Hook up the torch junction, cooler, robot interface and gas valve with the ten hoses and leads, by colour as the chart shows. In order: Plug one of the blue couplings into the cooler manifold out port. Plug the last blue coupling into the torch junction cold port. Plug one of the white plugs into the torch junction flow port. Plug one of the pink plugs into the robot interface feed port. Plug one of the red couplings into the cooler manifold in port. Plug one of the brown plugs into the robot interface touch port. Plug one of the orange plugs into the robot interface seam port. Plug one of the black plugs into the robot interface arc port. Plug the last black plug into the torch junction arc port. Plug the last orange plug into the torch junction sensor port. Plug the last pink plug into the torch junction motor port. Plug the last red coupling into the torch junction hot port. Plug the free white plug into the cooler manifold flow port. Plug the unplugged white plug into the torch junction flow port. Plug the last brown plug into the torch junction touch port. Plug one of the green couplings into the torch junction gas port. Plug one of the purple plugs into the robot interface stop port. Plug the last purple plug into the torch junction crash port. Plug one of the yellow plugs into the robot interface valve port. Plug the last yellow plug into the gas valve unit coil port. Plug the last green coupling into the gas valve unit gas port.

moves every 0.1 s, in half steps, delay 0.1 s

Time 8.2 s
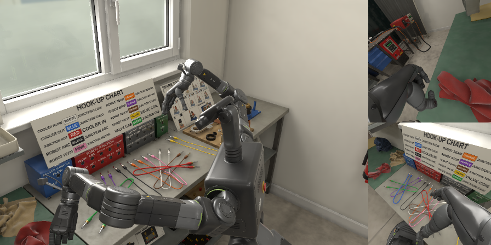C529 R495668580507579439412534534096t515488623i521606624m504606625r487607622l472604602e573670617 L399722435477597499498500600011t518471606i518435608m506457574r490460566l478461560e462656406

Lt499504500i500501500m500500501r501500500l501500500
L501498498t500499500m500500501r500500501
R503496497 Lt501492497i501506497m500500499r500500499l500500499
Lt501499500i500499500m500499500r499500500l499500500
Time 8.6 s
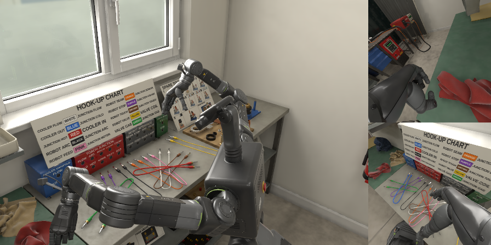C529 R495668580507579439412534534096t515488623i521606624m504606625r487607622l472604602e573670617 L399722435477597499498500600010t517472606i518437608m506457575r490460566l479461560e462656406

Lt501500501l500500501
Lt500502502m500500501r500500501l500500501
Ll501500500
hold
B500498496
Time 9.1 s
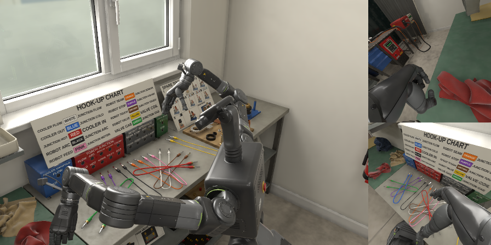C529 R495668580507579439412534534096t515488623i521606624m504606625r487607622l472604602e573670617 L399722435477597500498500600008t518470607i518436607m506456574r490460566l478461560e462656406

B500491484
R504498499 B500481467
B500472451
B499466439
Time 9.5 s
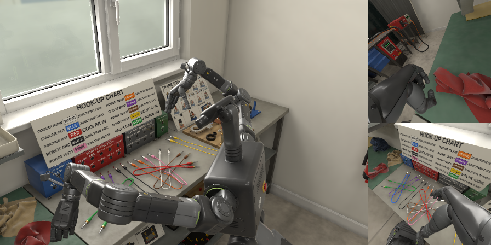C529 R500668585505579439414534538096t515488623i521606624m504606625r487607622l472604602e581670620 L398723445477597501502499600008t518470607i518436607m506456574r490460566l479461560e460656414

B499462433
B499462433
L501498496500500500500 B499465437
B499470446
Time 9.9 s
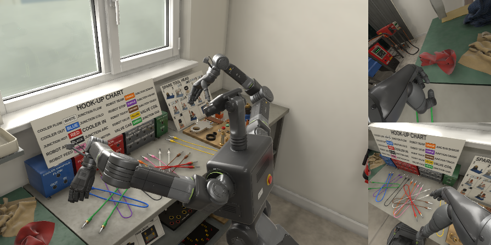C529 R529668611492579439423534554096t515488623i521606624m504606625r487607622l472604602e613670629 L401722493478597505521500598008t518470607i518436607m506457574r490460566l479461560e456656450

B500477460
B500487477
hold
hold
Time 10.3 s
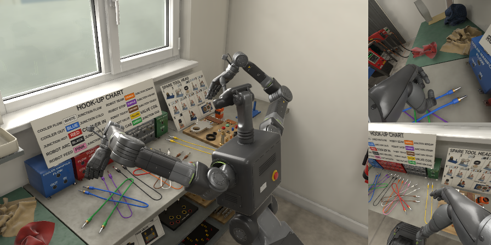C529 R549668624485579440430534563096t515488623i521606624m504606625r487607622l472604602e635670631 L408722523478597507533501594008t518470607i518436607m506457574r490460566l479461560e456656473

hold
hold
hold
hold
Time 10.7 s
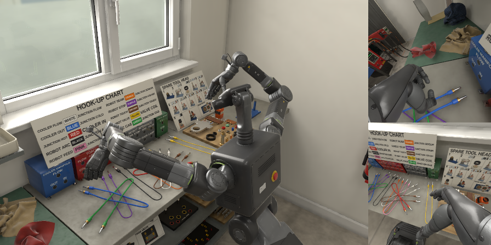C529 R548668623485579441430534563096t515488623i521606624m504606625r487607622l472604602e635670631 L407723522479597508533500594008t518470607i518436607m506457574r490460566l479461560e456656473

hold
hold
L498510499502500500500t500499500i500501501
L494524501504500499500t500497499i500502500m500500499r500500499e489524498
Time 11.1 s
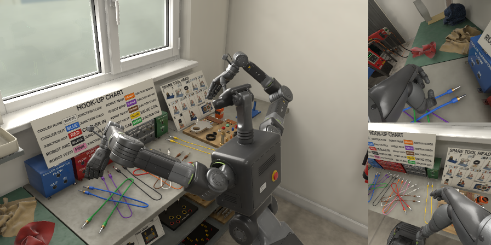C529 R549668623485579440430534563096t515488623i521606624m504606625r487607622l472604602e635670631 L407722522479597508533500594008t518470607i518436607m506457574r490460566l479461560e456656473

L488544503508500498500t500499500i500501500m500499500r500499500e482542494
L482558502509500496500m500500501r500499500e481548496
L481568505511500495500m500500501r500500501e480554494
L481572505514502497500e482554494
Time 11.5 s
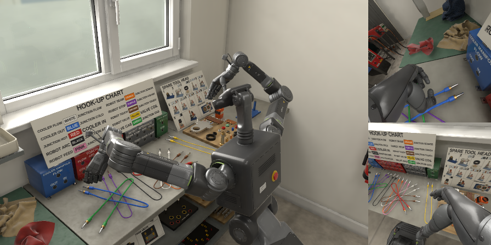C529 R549668623485579440430534563096t515488623i521606624m504606625r487607622l472604602e635671631 L405730523480597511533496594006t518468606i518437608m506456574r490459566l479461560e454663472

L482570504512500497500e486550495
L484566504510500498500e490538502
L488550503508500498500e492536500
L494542499r500500499e493534498
